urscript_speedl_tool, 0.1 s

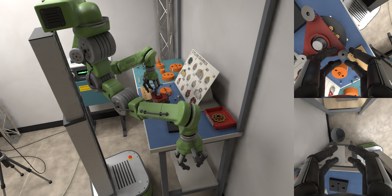R 110 628 454, 10 99 2, -98 10 -15, 25, tips 18 -20 146, 18 21 147, -18 21 147, -18 -20 147. L -31 639 1038, 0 100 0, -86 0 51, 28, tips 19 22 146, 18 -22 147, -18 -11 143, -18 12 143. Base. Camera 759, -6 56 83, 99 11 0

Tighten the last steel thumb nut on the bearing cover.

speedl(in_tool([0.000, 0.000, 0.000, 0.00, 0.00, 0.00]), a=5) # right
rq_move(205) # right
set_thumb([0.000, 0.000, 0.000]) # right
set_index([0.000, 0.000, 0.000]) # right
set_middle([0.000, 0.000, 0.000]) # right
set_ring([0.000, 0.000, 0.000]) # right
speedl(in_tool([0.027, 0.007, 0.001, 0.00, 0.00, -1.98]), a=5) # left
rq_move(200) # left
set_thumb([0.000, 0.000, 0.000]) # left
set_index([0.000, 0.000, 0.000]) # left
set_middle([0.000, 0.000, 0.000]) # left
set_ring([0.000, 0.012, 0.004]) # left
set_base([0.000, 0.000, 0.00])
